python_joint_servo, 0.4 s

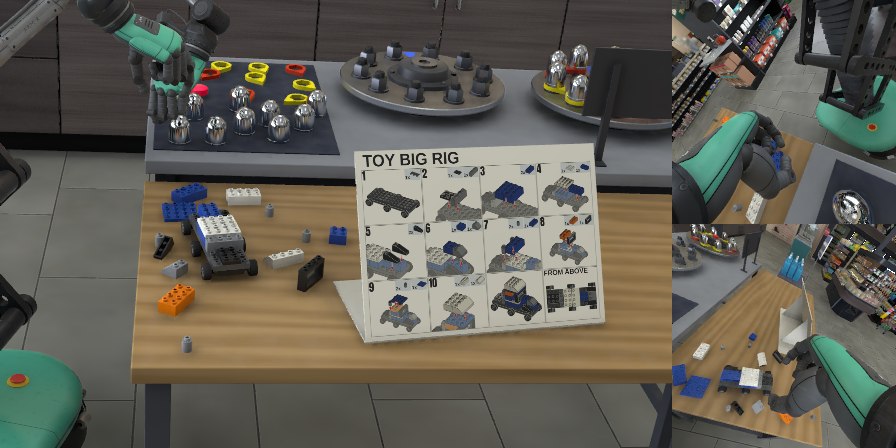R joints 57 49 -37 121 58 -83 47, 489 -130 324, 3 22 -97, 98 17 7, 32, tips 15 15 125, 15 82 125, 6 43 74, -10 40 66, -21 39 59. L joints 91 61 -107 101 124 -63 -85, 394 191 121, -1 1 -100, 36 93 1, 5, tips 18 -32 106, 18 -61 108, 7 -43 74, -10 -41 66, -22 -39 60. Torso joints 302. Base. Camera 1015 -1747 969, -12 88 -46, 98 18 8
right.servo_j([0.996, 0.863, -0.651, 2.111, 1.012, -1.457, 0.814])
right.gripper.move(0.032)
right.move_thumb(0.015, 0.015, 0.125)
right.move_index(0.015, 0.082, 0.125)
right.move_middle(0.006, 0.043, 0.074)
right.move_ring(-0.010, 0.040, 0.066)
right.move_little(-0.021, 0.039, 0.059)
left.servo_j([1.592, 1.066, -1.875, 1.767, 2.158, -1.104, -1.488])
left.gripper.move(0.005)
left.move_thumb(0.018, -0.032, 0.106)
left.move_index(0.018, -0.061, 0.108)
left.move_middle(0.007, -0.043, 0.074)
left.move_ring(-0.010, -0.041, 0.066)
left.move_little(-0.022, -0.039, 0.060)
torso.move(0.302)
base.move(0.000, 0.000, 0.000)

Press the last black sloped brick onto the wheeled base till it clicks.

right.servo_j([0.642, 0.978, -0.592, 2.170, 0.901, -1.103, 0.959])
right.gripper.move(0.017)
right.move_thumb(0.015, 0.023, 0.123)
right.move_index(0.015, 0.072, 0.125)
right.move_middle(0.006, 0.043, 0.073)
right.move_ring(-0.010, 0.041, 0.066)
left.move_thumb(0.018, -0.033, 0.106)
left.move_ring(-0.010, -0.041, 0.065)
left.move_little(-0.021, -0.039, 0.060)
